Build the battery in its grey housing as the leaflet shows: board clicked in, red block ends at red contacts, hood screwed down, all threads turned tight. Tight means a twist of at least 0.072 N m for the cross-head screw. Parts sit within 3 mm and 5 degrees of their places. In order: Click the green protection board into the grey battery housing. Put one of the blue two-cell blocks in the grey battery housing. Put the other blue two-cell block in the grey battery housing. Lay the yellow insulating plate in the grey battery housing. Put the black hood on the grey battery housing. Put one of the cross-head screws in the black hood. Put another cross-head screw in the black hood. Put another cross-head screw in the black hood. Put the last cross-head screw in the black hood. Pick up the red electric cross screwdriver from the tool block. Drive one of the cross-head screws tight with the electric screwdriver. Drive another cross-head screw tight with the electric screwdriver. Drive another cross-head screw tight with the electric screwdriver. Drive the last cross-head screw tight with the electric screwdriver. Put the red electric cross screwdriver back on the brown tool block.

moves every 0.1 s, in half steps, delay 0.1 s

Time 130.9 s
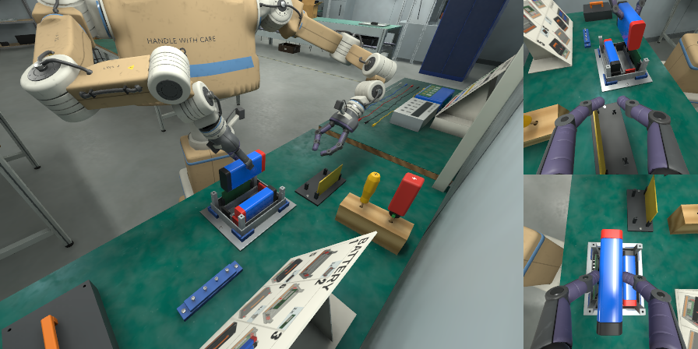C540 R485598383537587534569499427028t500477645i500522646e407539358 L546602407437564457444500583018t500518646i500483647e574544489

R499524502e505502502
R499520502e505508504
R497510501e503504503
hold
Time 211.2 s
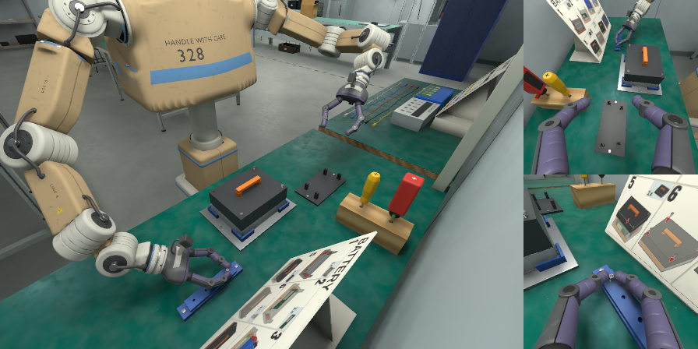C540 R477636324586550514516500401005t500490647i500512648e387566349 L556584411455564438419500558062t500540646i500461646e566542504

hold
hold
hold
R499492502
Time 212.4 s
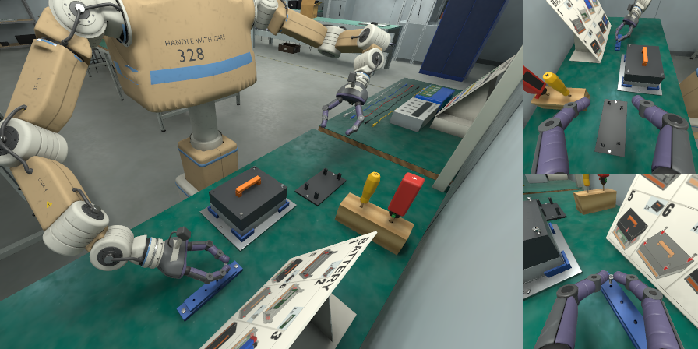C540 R477629325585550515518499402005t500489646i500511646e383564348 L556584411455564438419500558062t500540646i500461646e566542504

R480448559501480498500
R476450579501476498500
R474456589500474500500e462474496
R473462595500472500500e464474497
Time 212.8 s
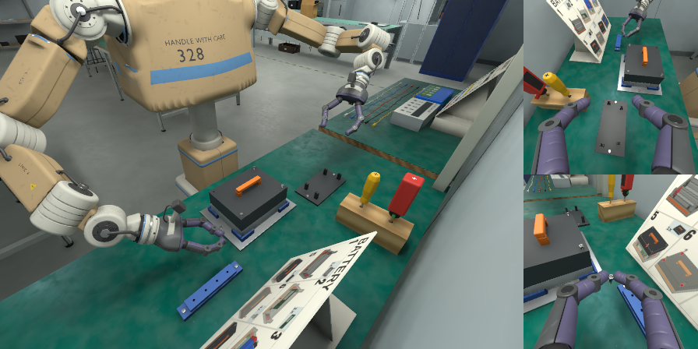C540 R473619338582550527532499405005t500489646i500511646e374561348 L556584411455564438419500558062t500540646i500461646e566542504

R472466597501474498500
R473468595501474498500
R472470597503474499500
R472480593503474499500
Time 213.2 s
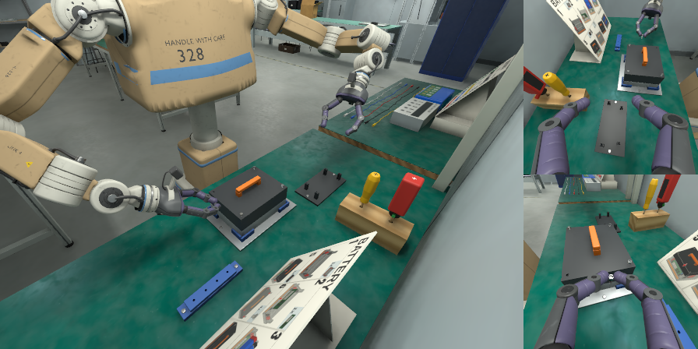C540 R467612359576550542549499413005t500489646i500511646e366556348 L556584411455564438419500558062t500540646i500461646e566542504

R475490585501476498500
R481506562500482500500
R490520537500486500500
R495522517
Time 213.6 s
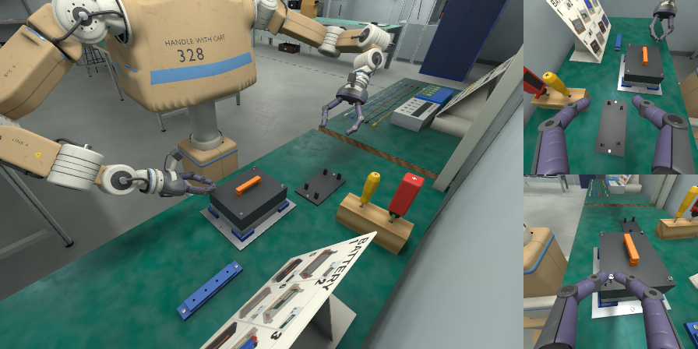C540 R462612375568550553562499421005t500489646i500511646e363555349 L556584412455564438419500558062t500540646i500461646e566542504

R498514505
hold
hold
hold
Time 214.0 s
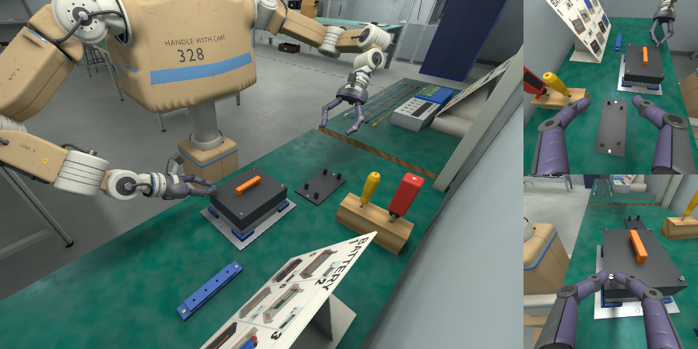C540 R462615377567550555564499423005t500489646i500511646e365557350 L556584411455564438419500558062t500540646i500461646e566542504

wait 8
R501498503
R500500504
hold
hold
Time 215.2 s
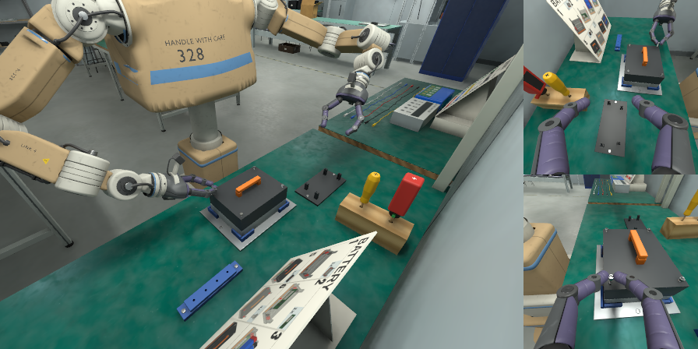C540 R462615377567550555564499423005t500489646i500511646e365557350 L556584411455564438419500558062t500540646i500461646e566542504

R499500502
R499504502
R499506502
R499506502
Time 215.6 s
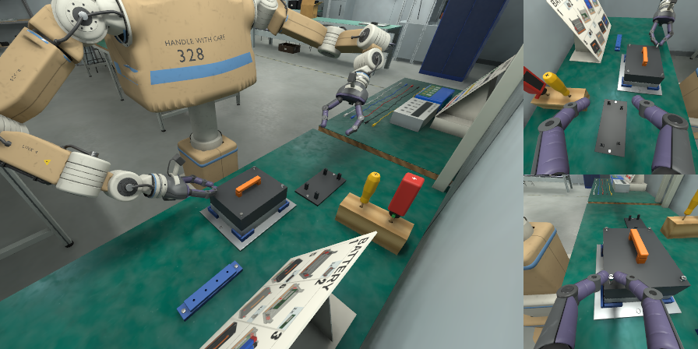C540 R462616377567550555563499423005t500489646i500511646e365558350 L556584411455564438419500558062t500540646i500461646e566542504

hold
hold
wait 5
R499500502
R499502502
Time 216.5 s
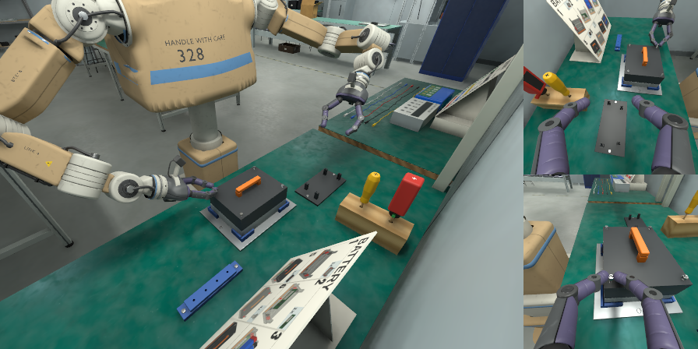C540 R462617377567550555563499423005t500489646i500511646e365558350 L556584411455564438419500558062t500540646i500461646e566542504

hold
R497500501
hold
hold
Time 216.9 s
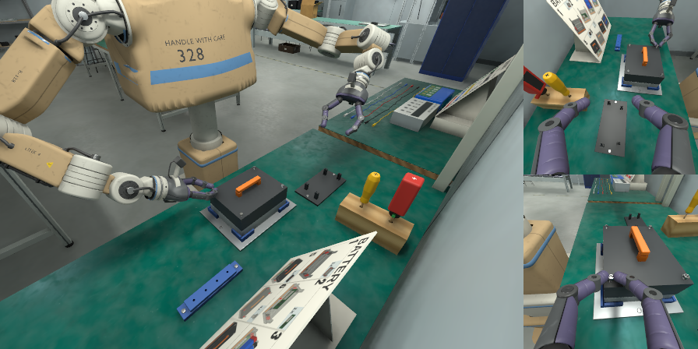C540 R462618377567550555563499423005t500489646i500511646e366559351 L556584411455564438419500558062t500540646i500461646e566542504

R499498502
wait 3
R499500502
Ri500498499
R499500502t500501500i500499500
Rt500499500i500501500
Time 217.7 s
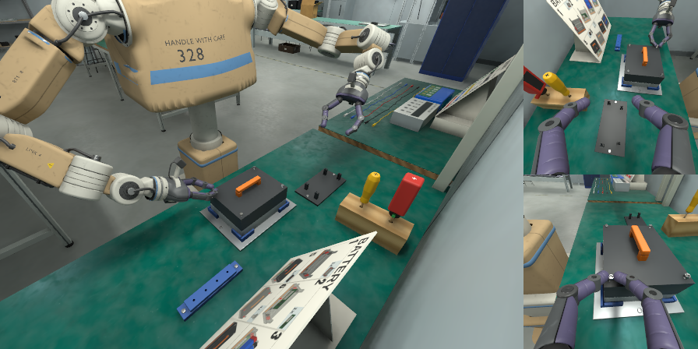C540 R462618377567550555563499423005t500489646i500511646e366559351 L556584411455564438419500558062t500540646i500461646e566542504

Rt500496500i500503500
Rt500496500i500504500
Rt500496500i500503500
hold
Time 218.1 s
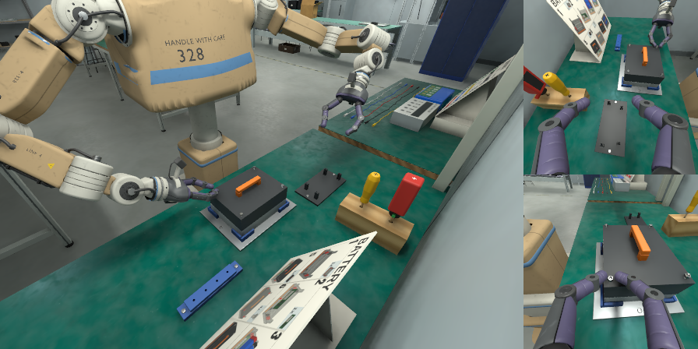C540 R462619377567550555563499423010t500487646i500513646e366559351 L556584411455564438419500558062t500540646i500461646e566542504

hold
hold
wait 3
R497484501 L503496493500492500500
R498470499500498500500 L510494483497484501500
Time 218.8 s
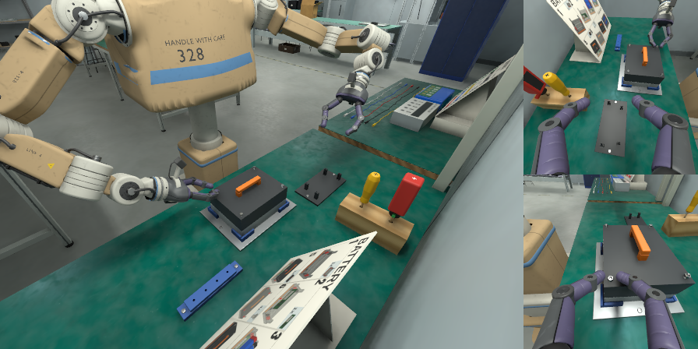C540 R462618377567550555563499423015t500484646i500516646e366559351 L556584411456564437418500557062t500540646i500461646e566542504

R501452492498492504500 L515490472495476502500
R507432479495484507500 L521488461495468502500
R512418462491476509500 L525486454495462502500
R519412447491472509500 L525486454495462502500
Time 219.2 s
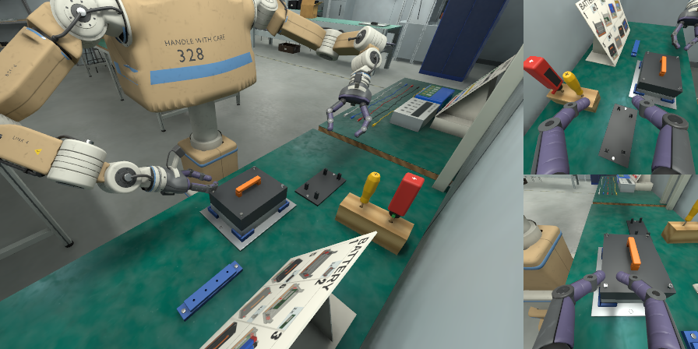C540 R463607373561554559570499428015t500484646i500516646e367554347 L561583403469562428408500540062t500540646i500461646e565545504

R520412439491470509500e587446442 L524486456496464500500
R520410439489470510500e593426443 L525488454494462499500
R517426451490476509500e580428457 L525488454494462499500
R512450468493484506500e560444474 L524486456494464499500
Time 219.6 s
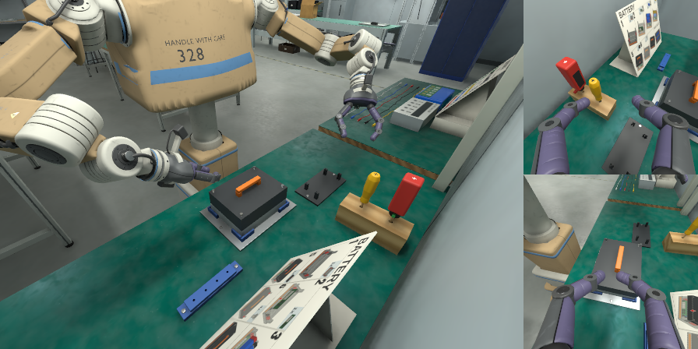C540 R467589360544562565583499444015t500484646i500516646e383543335 L567581392489559420401500513062t500540646i500461646e563548501

R505472485497492503500 L522486455494464499500
L522486455494462499500
L523488453495462498500
L524486451495462498500
